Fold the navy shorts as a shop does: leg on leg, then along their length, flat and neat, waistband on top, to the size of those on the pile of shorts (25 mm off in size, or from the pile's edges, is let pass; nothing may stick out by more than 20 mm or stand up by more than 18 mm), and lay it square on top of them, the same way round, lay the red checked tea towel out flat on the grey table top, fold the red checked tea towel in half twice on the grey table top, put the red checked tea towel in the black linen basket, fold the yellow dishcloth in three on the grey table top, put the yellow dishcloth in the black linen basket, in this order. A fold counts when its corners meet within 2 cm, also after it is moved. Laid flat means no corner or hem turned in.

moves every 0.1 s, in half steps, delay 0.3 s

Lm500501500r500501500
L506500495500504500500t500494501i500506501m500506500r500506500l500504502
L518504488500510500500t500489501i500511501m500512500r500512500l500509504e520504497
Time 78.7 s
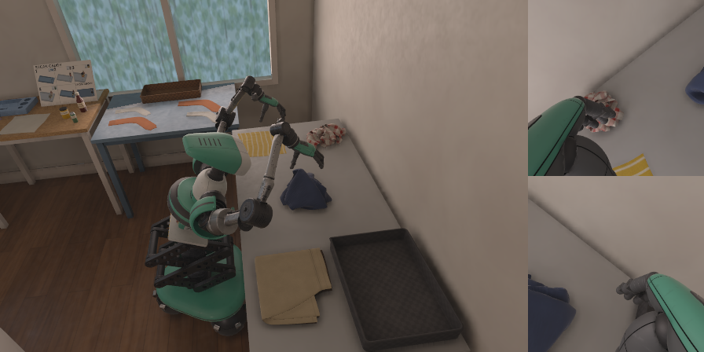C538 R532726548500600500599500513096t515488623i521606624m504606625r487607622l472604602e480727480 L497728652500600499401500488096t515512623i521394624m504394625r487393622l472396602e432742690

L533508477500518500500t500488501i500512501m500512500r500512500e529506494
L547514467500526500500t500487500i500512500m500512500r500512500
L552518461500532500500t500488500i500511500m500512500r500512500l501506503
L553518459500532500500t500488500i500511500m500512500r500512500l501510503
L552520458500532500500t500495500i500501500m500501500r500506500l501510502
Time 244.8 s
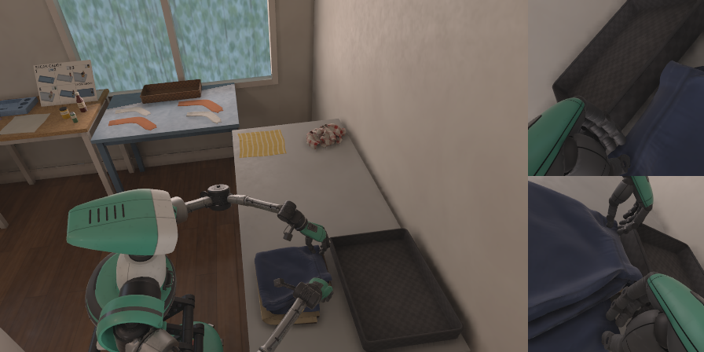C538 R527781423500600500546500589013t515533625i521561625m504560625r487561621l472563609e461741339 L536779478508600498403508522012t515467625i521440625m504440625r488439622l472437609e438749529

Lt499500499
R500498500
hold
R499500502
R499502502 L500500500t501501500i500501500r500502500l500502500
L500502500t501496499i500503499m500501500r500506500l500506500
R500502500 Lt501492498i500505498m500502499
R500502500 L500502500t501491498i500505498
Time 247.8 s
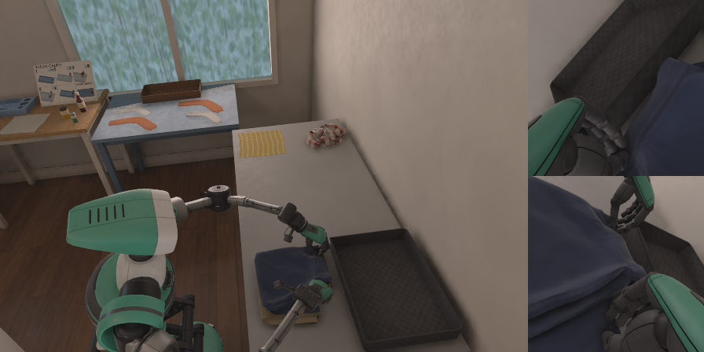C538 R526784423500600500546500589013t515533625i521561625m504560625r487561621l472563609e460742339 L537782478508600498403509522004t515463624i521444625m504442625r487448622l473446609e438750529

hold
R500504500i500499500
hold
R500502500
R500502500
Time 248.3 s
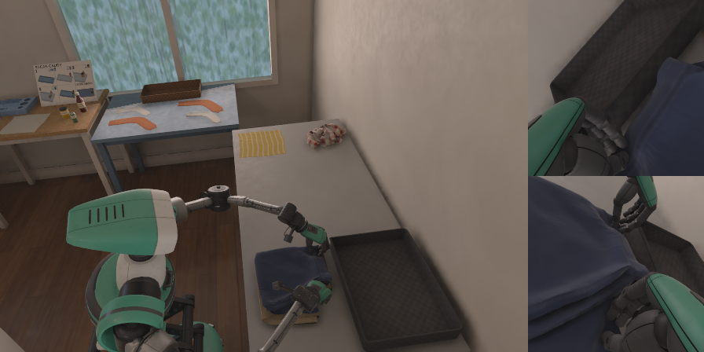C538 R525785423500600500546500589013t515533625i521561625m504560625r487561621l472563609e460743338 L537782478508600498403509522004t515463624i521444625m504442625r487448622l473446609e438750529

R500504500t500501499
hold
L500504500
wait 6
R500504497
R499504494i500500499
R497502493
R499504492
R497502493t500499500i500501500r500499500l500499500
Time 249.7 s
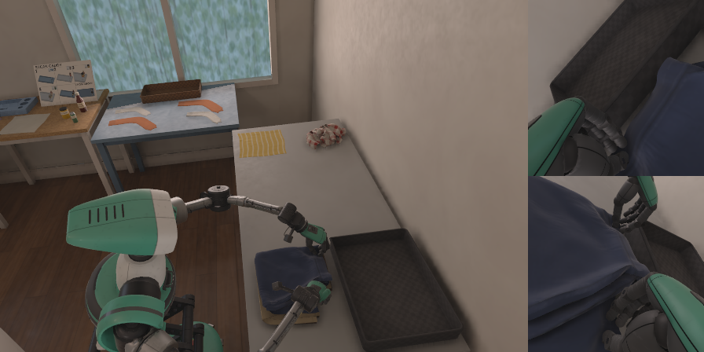C538 R525785422500600501546499589012t515534624i521561625m504560625r487561621l472563609e460743338 L537782478508600498403509522004t515463624i521444625m504442625r487448622l473446609e438750529

R497502493t501503500i500498500m500499500r500495500l500495500
R497504493t501508498i500495499m500498499
R497504493t501512496i500492498m500497499
R499504492t501509497m500497499r500498500l500498500 L500506500
R499504492t500503499i500496499m500499500
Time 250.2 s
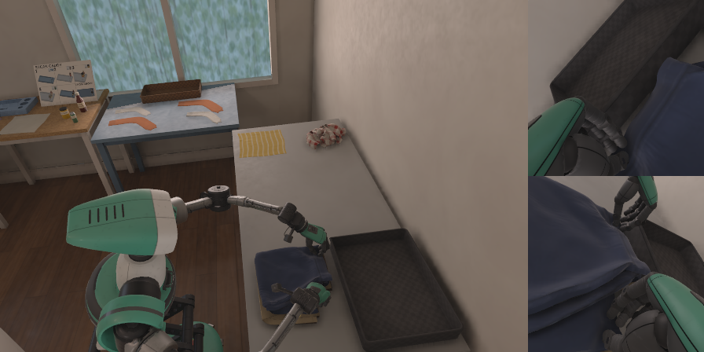C538 R525785421500600501546499589009t515537623i521562625m504559625r487557621l472559609e459743337 L537782478508600498403509522004t515463624i521444625m504442625r487448622l473446609e438750529

R497502493t500498501i500498500 L500504500
R499502494t500496501i499500500r500499500
R499504494t500496502l500499500
R497504493t500496501
R497502493t500497501
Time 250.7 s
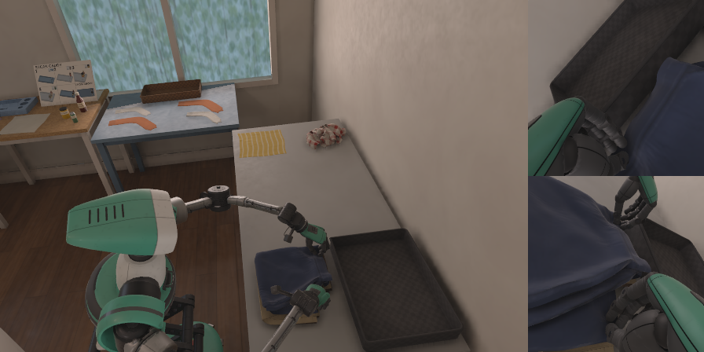C538 R524785419500600501546499589001t515542622i521558625m504557624r487555621l472557609e458743336 L537782478508600498403509522004t515463624i521444625m504442625r487448622l473446609e438750529

R497502493t500497501i500500501m500501501 L500504500
R499504492
Rt500498501
R499504494m500499500r500499500l500499500
hold
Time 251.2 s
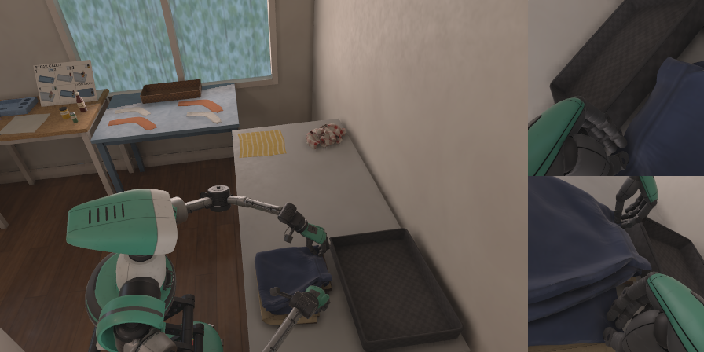C538 R523785418500600501546499589008t515536624i520561626m504558625r487555621l472556609e457743334 L537782478508600498403509522004t515463624i521444625m504442625r487448622l473446609e438750529

hold
Rr500499500
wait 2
R499504494
R499504492
R499504492
R499504494
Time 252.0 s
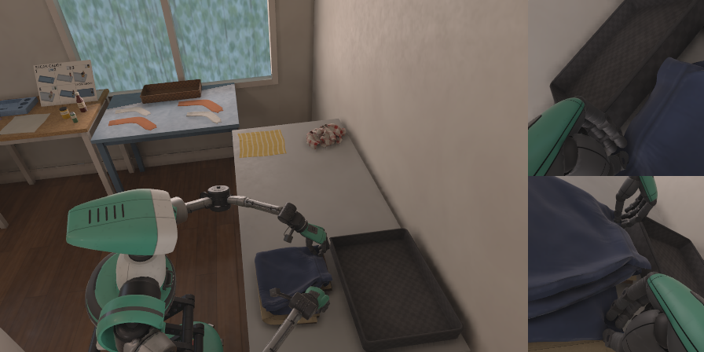C538 R523785417500600501546499589009t515535624i521561626m504558625r487553621l472555609e457743334 L537782478508600498403509522004t515463624i521444625m504442625r487448622l473446609e438750529

R497504493
R499504492
R499504492
hold
hold
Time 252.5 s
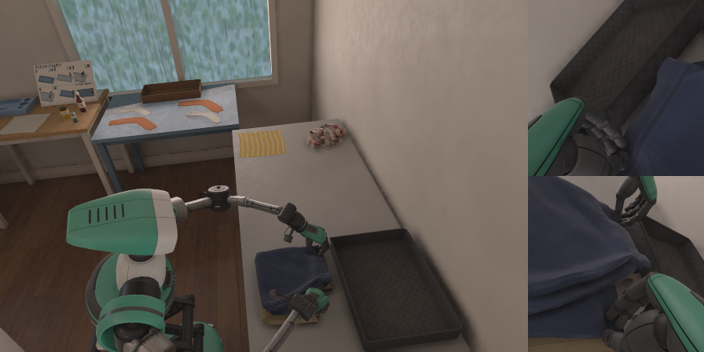C538 R523785416500600501546499589010t515535624i521561626m504558625r487553621l472555609e456743333 L537782478508600498403509522004t515463624i521444625m504442625r487448622l473446609e438750529

R500492497 L500490500
R500476497 L500474500
R500454497500502500500t500496500i501502499m500504500r500506501l499505501 L500454500500502500500t500506501i500495501m500496501r500494500l499494501
R498438499500504500500t500488501i501511500m500512501r500511501l498514501 L499440502501504498500t500513501i500486501m500487501r500486501l498484501
R497432498501508498500t500483500i500516500m500517500r500522500l499520500 L493436507501508498500t500518500i500486500m500482500r500475501l499480501
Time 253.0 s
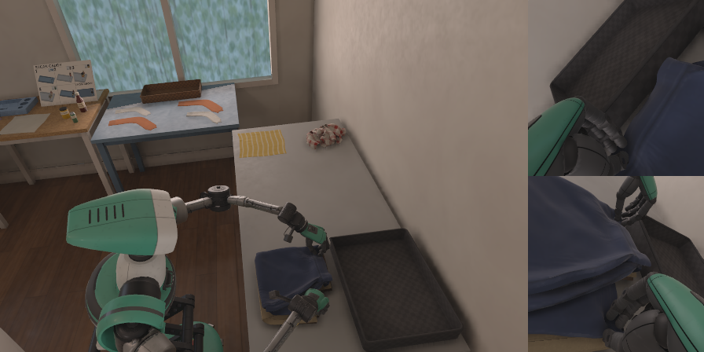C538 R523785415500600501546499589009t515535624i521561626m504558625r487553621l472555609e456743332 L537781478508600498403508522004t515463624i521444625m504442625r487448622l473446609e438750529

R495434494502512497500t500486500i500513500m500514500r500517499l501517499 L486440512500512500500i500485499r500482499l500486500
R494438488504514498500r500511499l502510499e489474485 L478444521499514502500l501490499
R492442484504514498500r500505500l502505499 L472448526499514502500r500496499l501494499
R488446482504514498500i500501500m500501500 L465452532500514500500m500499500r500498500
R487452481504514498500 L463460535500512500500
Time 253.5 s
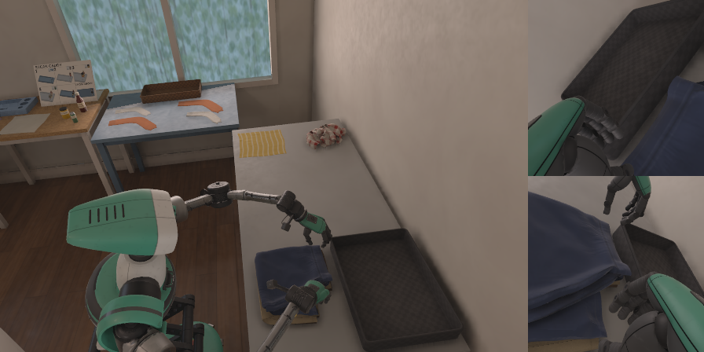C538 R522770414501600501551498586039t515520625i521574626m504574625r487572622l471574610e456738331 L535767479509600498404509528038t515480625i521429626m504426625r487426623l471427610e439745530

R488456479503512500500 L461464538500512500500l500499500
R487460476503510500500 L458468539499512502500
R487464476501510498500 L457474540499510502500
R487468476501510498500 L457476540500510500500
R489474480503508500500 L463484535500508500500
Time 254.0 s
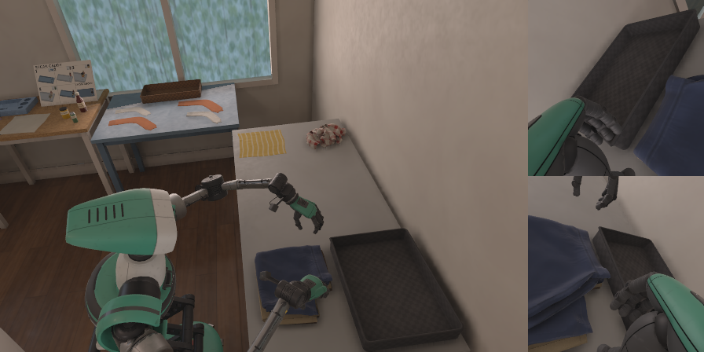C538 R520756409504600504562494578045t515517624i521577625m504577626r487577622l473579609e452733326 L526755487509600497408509539045t515483624i521424625m504423625r487423622l472421609e432742537

R493482485503506500500 L473490525500506503500
R497492493 L486494512
R500498497
hold
hold
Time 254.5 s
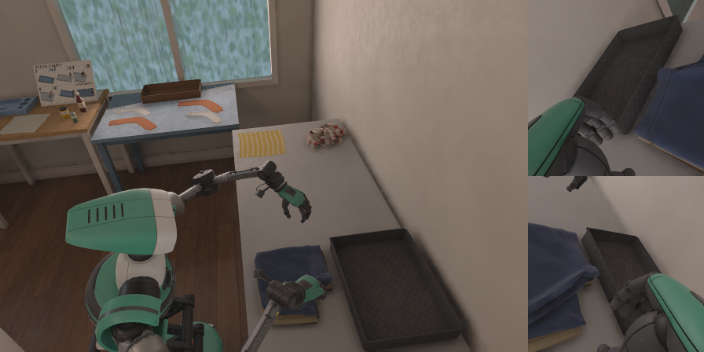C538 R517748404505600506568492573045t515517624i521577625m504577626r487577622l473579609e448731322 L516750497508600496412509546045t515483624i521424625m504423625r487423622l472421609e424741544

R506500509500498500500t500504500i500497500m500497500r500497500l500497500
R512502521497494500500t500509500i500492500m500491500r500491500l500491500
R520508534497492500500t500513500i500488500m500487500r500488500l500487500
R527510541497490500500t500512500i500488500m500487500r500487500l500488500
R529514542499488502500t500502499i500498499m500498499r500493500l500494500e532496537
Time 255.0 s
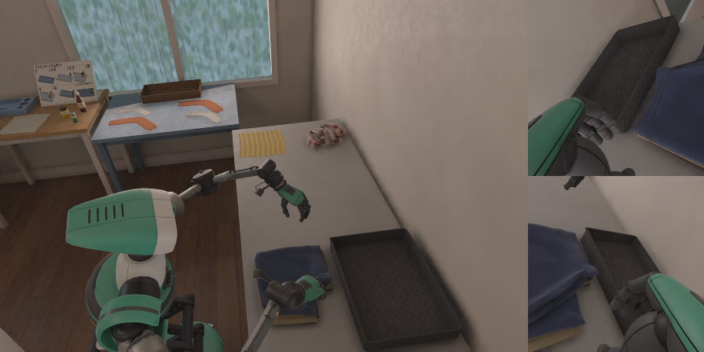C538 R518748405505600506567492574041t515519625i521575625m504575626r487576622l473577609e450731324 L515749497507600496412508547045t515483624i521424625m504423625r487423622l472421609e424740544

R528514544500488500500t501511497i500494498m500497498r500495500l500495500 Le497494505
R528516544498488499500t500503500i500496500m500497500
R526516543498488499500t500501501i500498501
R526518543497488500500t500499501i500498501
R526520543497488500500t501508498i500496499m500498499
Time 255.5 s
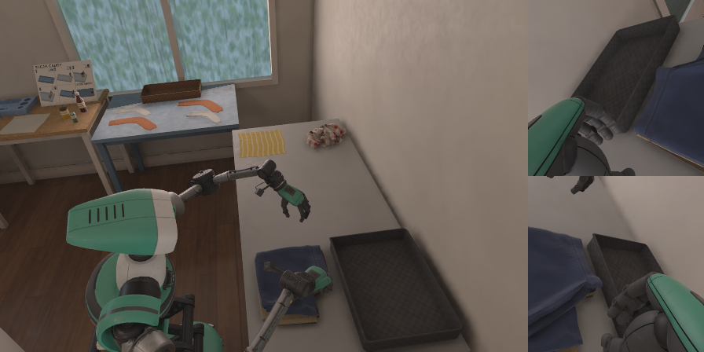C538 R525752416503600505559494580014t515534623i521562624m504563624r487561622l472563609e458731335 L516749497507600496412508547045t515483624i521424625m504423625r487423622l472421609e424740545

R524522542497488500500t500501500i500498500m500499500
R524524542500488500500
R523524543500488500500
R522524542497488500500
R522526542497490500500
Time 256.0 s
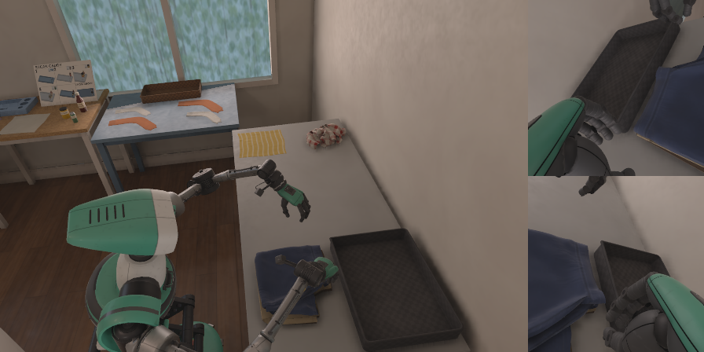C538 R531757426502600503551497586006t516538623i521558625m504559625r487560622l472562609e464732345 L516749497507600496412508547045t515483624i521424625m504423625r487423622l472421609e424740545

R522526542498490499500
R520528541498490499500
R520528538498488499500
R517534534497488500500
R514540529497488500500
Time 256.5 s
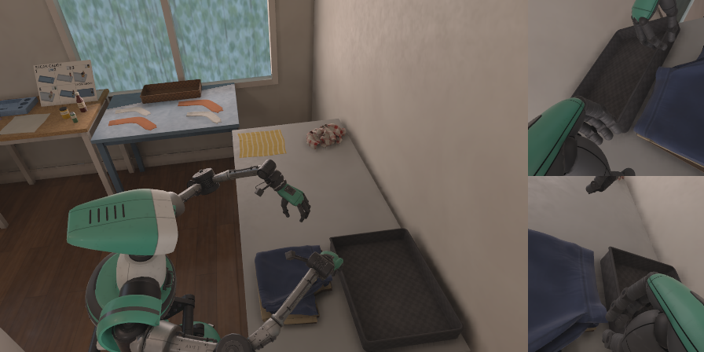C538 R538764439501600502540498592010t515534624i521559625m504559625r487560622l472562609e469734362 L516749497507600496412508547045t515483624i521424625m504423625r487423622l472421609e424740545

R509548519498492499500e501510530
R504548508498494499500
R500540500
R498532499
R501516498
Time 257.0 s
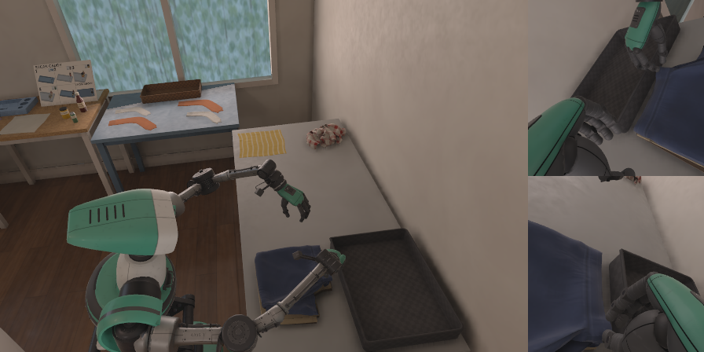C538 R541774446500600500532500595010t515534624i521559625m504559625r487560622l472562609e470736372 L516749497507600496412508547045t515483624i521424625m504423625r487423622l472421609e424739545

hold
hold
hold
R498500499
R500504500
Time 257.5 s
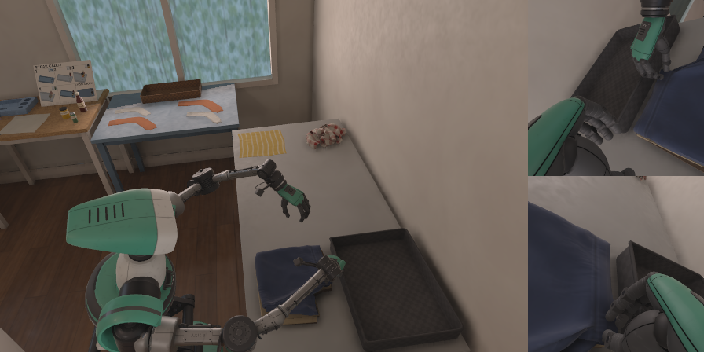C538 R541781446500600499530501595010t515534624i521559625m504559625r487560622l472562609e470739373 L515749497507600496412508547045t515483624i521424625m504423625r487423622l472421609e423739545

R500506500
R500506500
R498504499
R500506500
R500506500i500501500
hold
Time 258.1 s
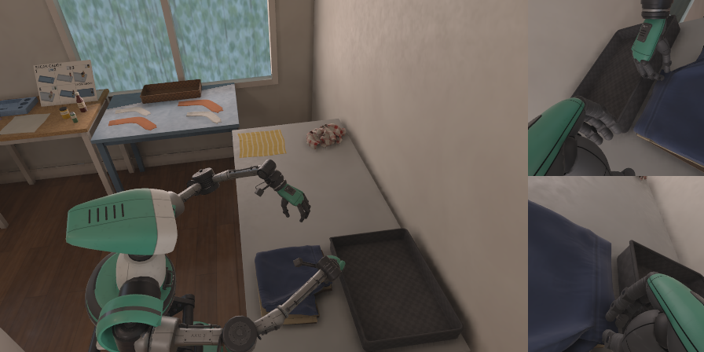C538 R541782446500600499530501595010t515534624i521559625m504559625r487560622l472562609e470739373 L516749497507600496412508547045t515483624i521424625m504423625r487423622l472421609e423739545

R500502500
R500504500
hold
hold
R498504499m500501500
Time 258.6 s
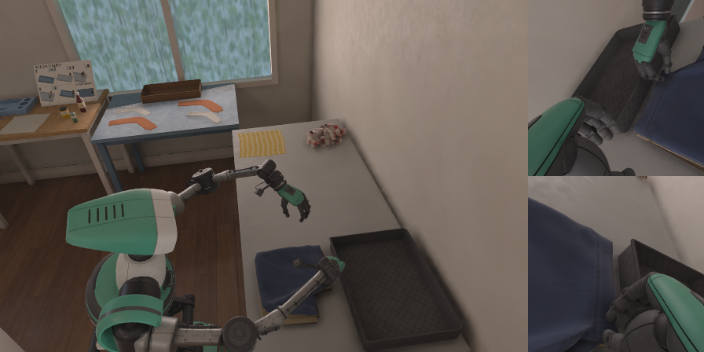C538 R541783446500600499530501595010t515535624i521559625m504559625r487560622l472562609e470740373 L515749497507600496412508547045t515483624i521424625m504423625r487423622l472421609e423739545

hold
R501504498i499500500
R502504497
R501506496t499498501
R500506493
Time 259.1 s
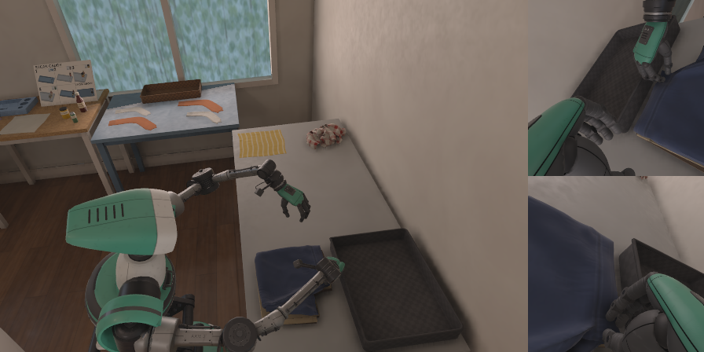C538 R541784446500600499530501595009t515535624i521559625m504559625r487560622l472562609e470740373 L515749497507600496412508547045t515483624i521424625m504423625r487423622l472421609e423739545

hold
R500506493t500497501i501500500
Rm501500500
hold
Rt500496501
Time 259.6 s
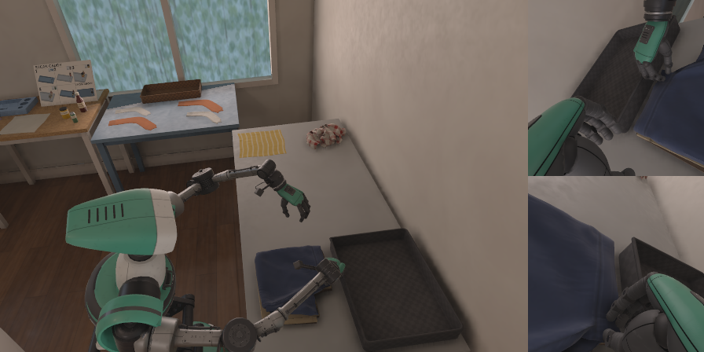C538 R541784445500600499530501595009t515536624i520560625m504559625r487560622l472562609e470741372 L515749497507600496412508547045t515483624i521424625m504423625r487423622l472421609e423739545

Ri500499500
hold
R500498497m499501500
R500484497
R501464498t499491500i500505500m499506500r500505500l500505500
R501444498503502500500t499485499i500512500m500511500r500508499l500509500
R495434497503508500500t500485499i500516500m500513500r500514500l499514500
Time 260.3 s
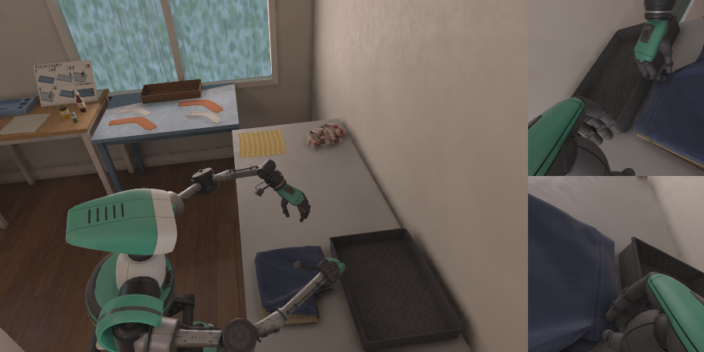C538 R541783444500600499530501595011t515534625i521559626m504560625r487560622l472562609e470741372 L515749497507600496412508547045t515483624i521424625m504423625r487423622l472421609e423739545

R491434491504516498500i500512500m500512501r500513500l500512500
R489436485506520499500t501496500m500507500l500509500
R486440475506522499500
R481444467507520497500i500501500e489480439
R477448464507520497500
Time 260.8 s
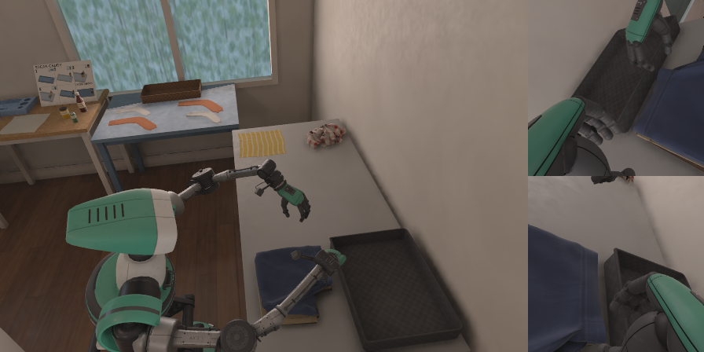C538 R540769443501600501538498593044t515517624i521575626m504575626r487575622l472577609e470736368 L515749497507600496412508547045t515483624i521424625m504423625r487423622l472421609e423739545

R474452460506520499500
R474456457503518500500
R474464460503516500500
R479472468503512500500
R488484479
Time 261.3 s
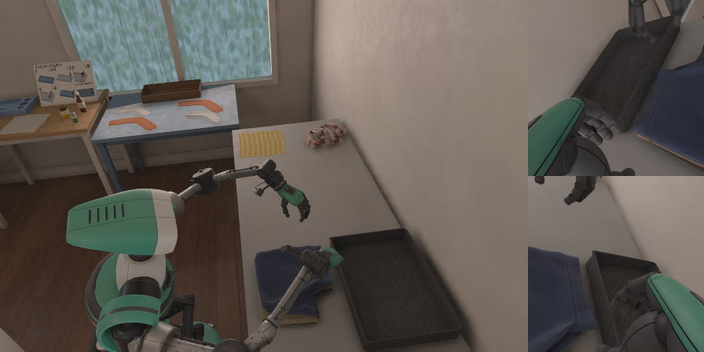C538 R535754434504600506555493583045t515517624i521577626m504577625r487577622l472580609e467731353 L515749497507600496412508547045t515483624i521424625m504423625r487423622l472421609e423739545

R494492491500502500500
R498498499
hold
hold
B500501500
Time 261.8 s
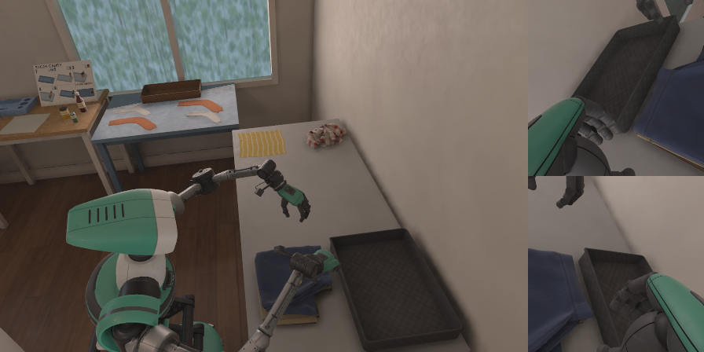C538 R532749428506600507561491579045t515517624i521577626m504577625r487577622l472580609e464730345 L516749497507600496412508547045t515483624i521424625m504423625r487423622l472421609e423739545

B501505500
B502511500
B503517500
B503522500
B504527500
B505533500
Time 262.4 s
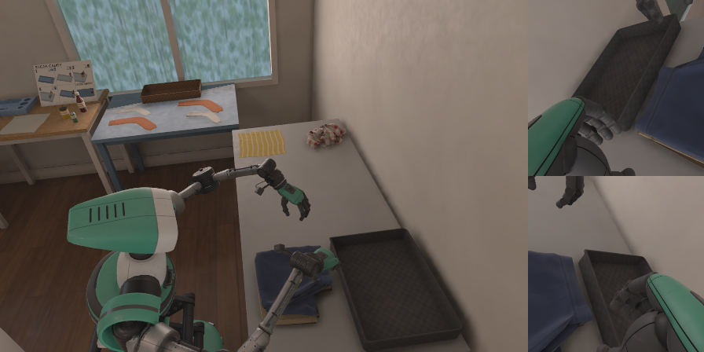C538 R532749432505600507561491579045t515517624i521577626m504577625r487577622l472580609e464730349 L516749501507600496412508547045t515483624i521424625m504423625r487423622l472421609e424739549

B506538500
B506543500
B507547500
B508552500
B509556500
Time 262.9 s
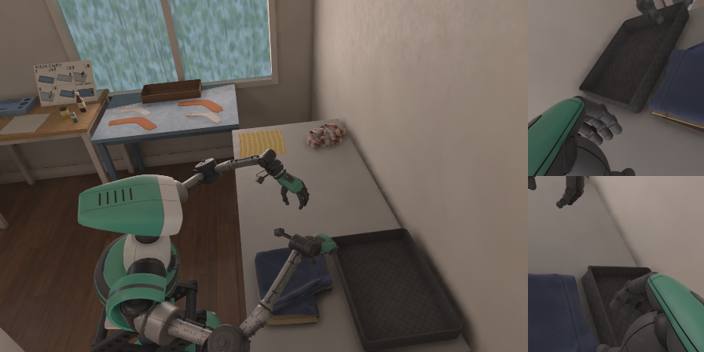C538 R533749450505600507561491579045t515517624i521577626m504577625r487577622l472580609e464730367 L516749519507600496412508547045t515483624i521424625m504423625r487423622l472421609e424739567

B509559499
B510562499
B510566500
B510568500
B510570500
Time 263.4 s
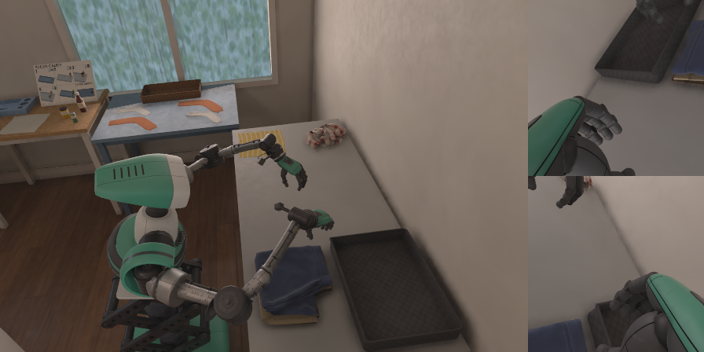C538 R533749477505600507561491579045t515517624i521577626m504577625r487577622l472580609e465730391 L517749546507600496412508547045t515483624i521424625m504423625r487423622l472421609e425739591

B511572500
B512574500
B512574500
B511575500
B511575500
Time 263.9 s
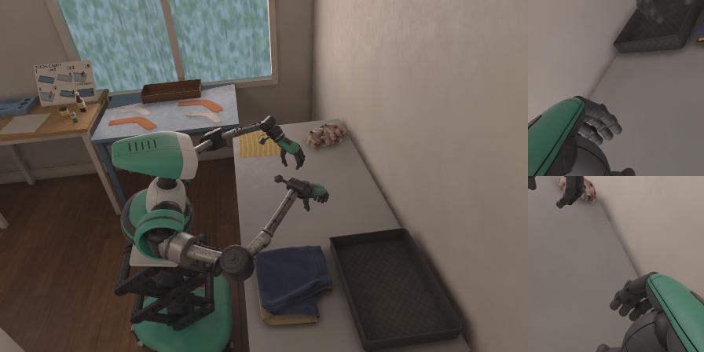C538 R534749519506600507561491579045t515517624i521577626m504577625r487577622l472580609e466730436 L518749588507600496412508547045t515483624i521424625m504423625r487423622l472421609e426739636

B511574499
B511573500
B511572500
B511570500
B511568499
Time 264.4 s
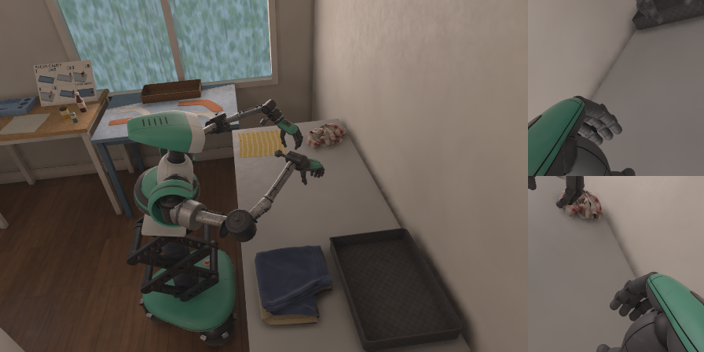C538 R535749559506600507561491579045t515517624i521577626m504577625r487577622l472580609e467730476 L519749628507600496412508547045t515483624i521424625m504423625r487423622l472421609e427739676

B510566500
B510563500
B509559500
B508555500
B507551500
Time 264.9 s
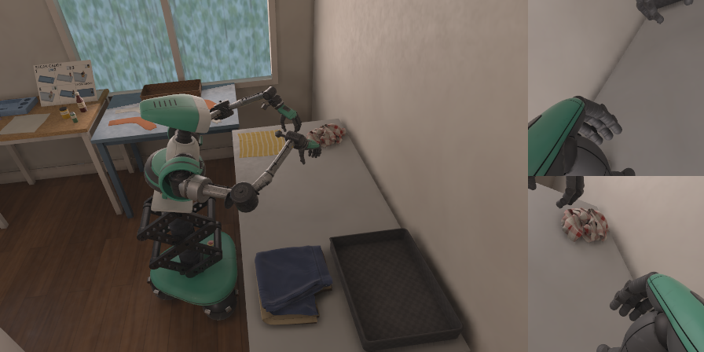C538 R536749592505600507561491579045t515517624i521577626m504577625r487577622l472580609e468730506 L520749661507600496412508547045t515483624i521424625m504423625r487423622l472421609e428739706

B507547500
B507542500
B506538500
B505533500
B504527500
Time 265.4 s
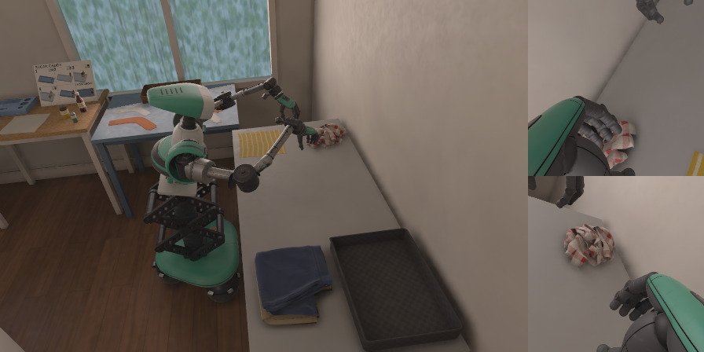C538 R537749621506600507561491579045t515517624i521577626m504577625r487577622l472580609e468730535 L521749690507600496412509547045t515483624i521424625m504423625r487423622l472421609e429739735

B503521500
B503516500
B502511500
hold
hold
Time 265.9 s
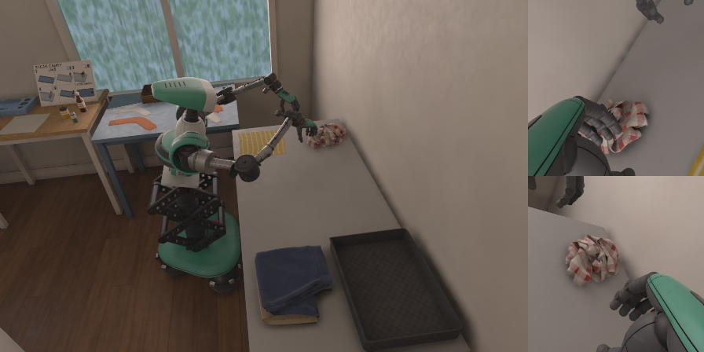C538 R537749637506600507561491579045t515517624i521577626m504577625r487577622l472580609e469730553 L521749705507600496412509547045t515483624i521424625m504423625r487423622l472421609e429739753

hold
hold
hold
hold
hold
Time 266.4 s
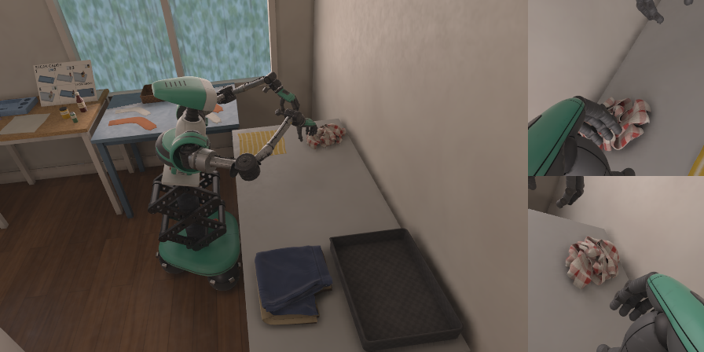C538 R538749637506600507561491579045t515517624i521577626m504577625r487577622l472580609e469730554 L521749706507600496412508547045t515483624i521424625m504423625r487423622l472421609e429739755

hold
R505502511t500502500i500498500m500499500r500498500l500498500
R512508528t500504500r500496500l500496500
R519514545499502502500t501513498i500493499m500497499
R522520555499504502500t500502500i500498500m500499500
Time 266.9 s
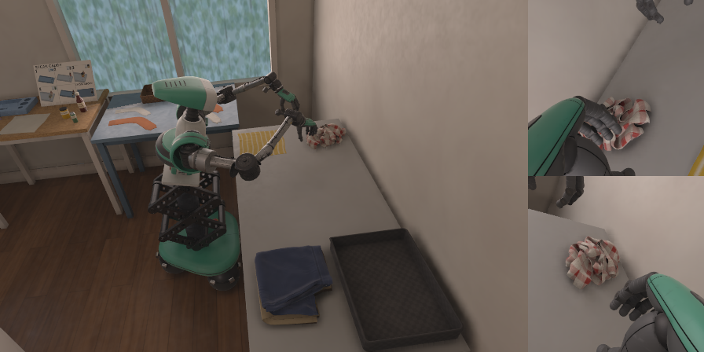C538 R538749638506600507561491579045t515517624i521577626m504577625r487577622l472580609e469730554 L521749706507600496412508547045t515483624i521424625m504423625r487423622l472421609e429739755

R525524559497504500500t500509498i500494499m500497500
R525528559t499495501i500502501m500499501
R523530558497504500500i500502500
R521534557
R521536554500504500500
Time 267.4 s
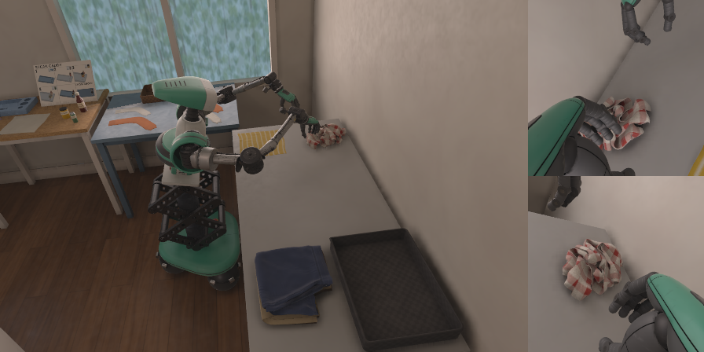C538 R544755652504600505563493577031t515526623i521570625m504573625r487574622l472576609e474730569 L521749706507600496412508547045t515483624i521424625m504423625r487423622l472421609e430739755

R519538553500504500500
R517540552498504499500
R517544549497504500500
R517550546
R513550541500504500500
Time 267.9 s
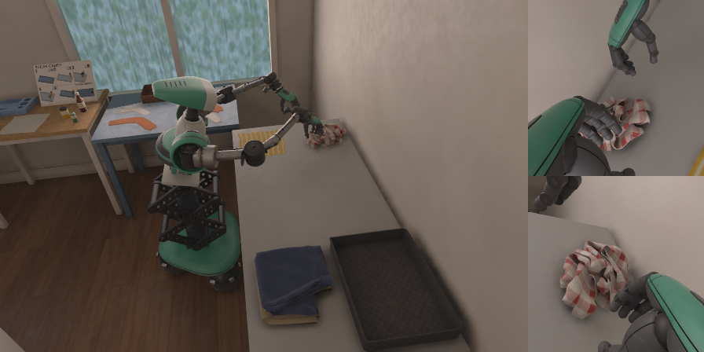C538 R549766667503600504566495575039t515520625i521573625m504574626r487574622l472576609e476732586 L521749706507600496412508547045t515483624i521424625m504423625r487423622l472421609e430739755

R510542531
R507530522
R505516511500502500500
hold
hold
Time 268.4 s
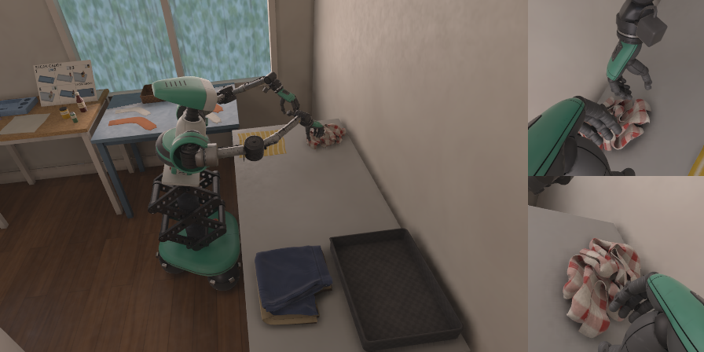C538 R552777676502600503567496574039t515520625i521574625m504574626r487574622l472576609e474735598 L521749706507600496412508547045t515483624i521424625m504423625r487423622l472421609e430739755

hold
R498504496e501496491
R496512495
R497520490
R497528490498498499500
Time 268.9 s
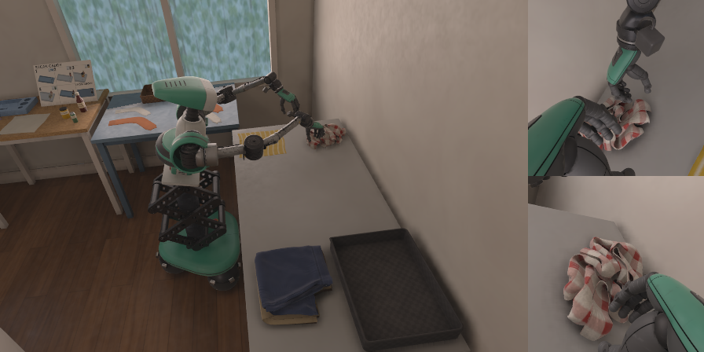C538 R552778677502600503568496573039t515520625i521574625m504574626r487574622l472576609e474736600 L521749706507600496412508547045t515483624i521424625m504423625r487423622l472421609e430739755

R499530492
R498530496
R500532497
R498530499
R500526500
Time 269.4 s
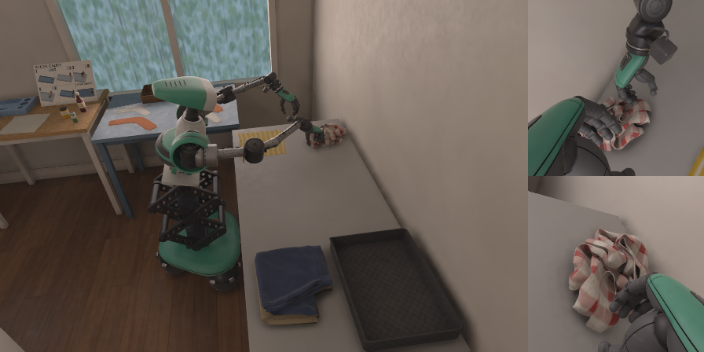C538 R551785675503600502567496574039t515520625i521574625m504574626r487574622l472576609e474738597 L521749706507600496412508547045t515483624i521424625m504423625r487423622l472421609e429739755

R500516500
R500508500
hold
hold
hold
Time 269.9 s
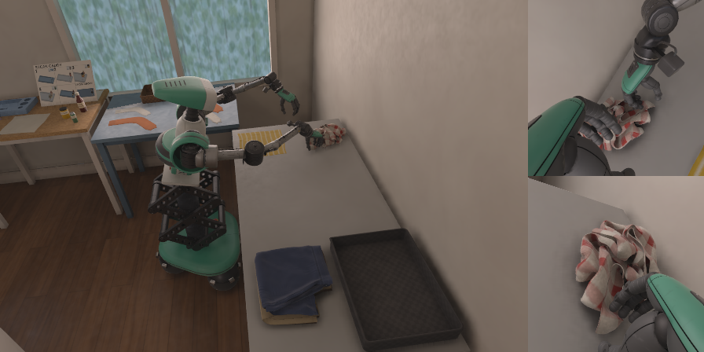C538 R551791675503600502567497574039t515520625i521573625m504574626r487574622l472576609e474742597 L521749706507600496412508547045t515483624i521424625m504423625r487423622l472421609e429739755

hold
R497502500
R498504499
R500506500
R500504500
R499504502
R500504500
R500506500
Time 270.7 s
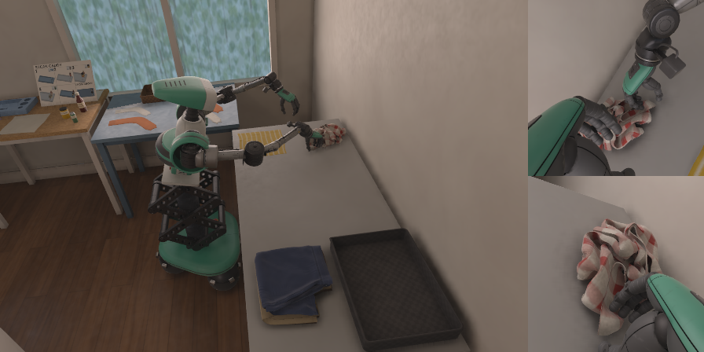C538 R551792675503600502567497574039t515520625i521573625m504574626r487574622l472576609e474742597 L521749706507600496412508547045t515483624i521424625m504423625r487423622l472421609e429739755

R500506500
R500504500
R500506500
hold
Rt501502500m500499500r500496500l500496500
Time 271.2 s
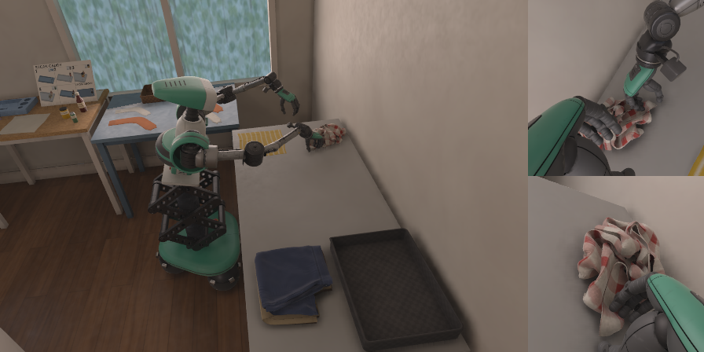C538 R551794675503600502567496574039t515520625i521573625m504574626r487574622l472576609e474743597 L521749706507600496412508547045t515483624i521424625m504423625r487423622l472421609e429739755

Rt501508499i500497500m500498499r500495500l500494500
Rt501515497i500493499m500496499
Rt502522494i499490498m500494498r500497500
Rt502517495i499491498m500494499r500497500l501498500
Rt501511497i500493499m500495499r500497500l501497500
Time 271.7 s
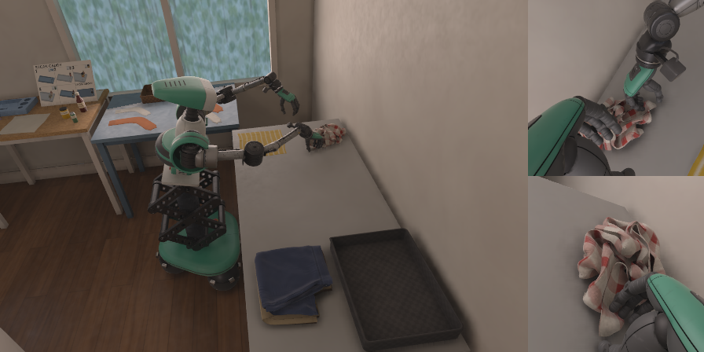C538 R551794675503600502567497574034t515523624i521572625m504572625r487570622l472571609e474743598 L521749706507600496412508547045t515483624i521424625m504423625r487423622l472421609e429739755

R500502497t500501501i500497500m500497500r500497500l500497500
R500504497t499497502r500496500l500496500
Rt499494503i500500501m500499501r500496500l500496500
Rt499494502i500501501
R500506500t500494502i500502501r500498500l500498500
